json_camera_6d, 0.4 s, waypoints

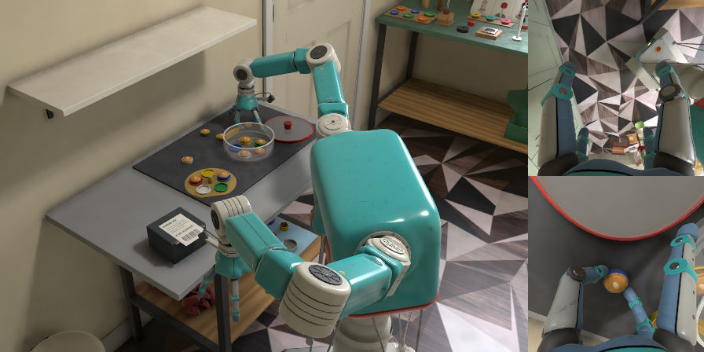R -61 -187 2113, 1 82 57, -75 39 -53, 34, tips 0 -24 123, 93 0 111, 0 24 123, -96 0 108. L -64 252 1271, 0 82 58, -8 -58 81, 126, tips 0 73 123, 73 0 123, 0 -73 123, -73 0 123. Base. Camera 1081, 0 -82 -57
{"right": {"position": [-0.061, -0.187, 2.113], "rotation": [0.658, 0.424, -0.622, -0.753, 0.386, -0.533], "gripper": 0.034, "thumb": [0.000, -0.024, 0.123], "index": [0.093, 0.000, 0.111], "middle": [0.000, 0.024, 0.123], "ring": [-0.096, 0.000, 0.108]}, "left": {"position": [-0.064, 0.252, 1.271], "rotation": [-0.997, 0.042, -0.063, -0.075, -0.576, 0.814], "gripper": 0.126, "thumb": [0.000, 0.073, 0.123], "index": [0.073, 0.000, 0.123], "middle": [0.000, -0.073, 0.123], "ring": [-0.073, 0.000, 0.123]}, "base": [0.000, 0.000, 0.000]}

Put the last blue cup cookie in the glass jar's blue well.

{"right": {"position": [-0.060, -0.193, 2.110], "rotation": [0.658, 0.424, -0.622, -0.753, 0.386, -0.533], "gripper": 0.017, "thumb": [0.000, -0.017, 0.121], "index": [0.091, 0.000, 0.112], "middle": [0.000, 0.015, 0.120], "ring": [-0.092, 0.000, 0.112]}, "left": {"position": [-0.064, 0.252, 1.271], "rotation": [-0.997, 0.046, -0.057, -0.074, -0.572, 0.817], "gripper": 0.126, "thumb": [0.000, 0.073, 0.123], "index": [0.073, 0.000, 0.123], "middle": [0.000, -0.073, 0.123], "ring": [-0.073, 0.000, 0.123]}, "base": [-0.001, 0.000, -0.001]}
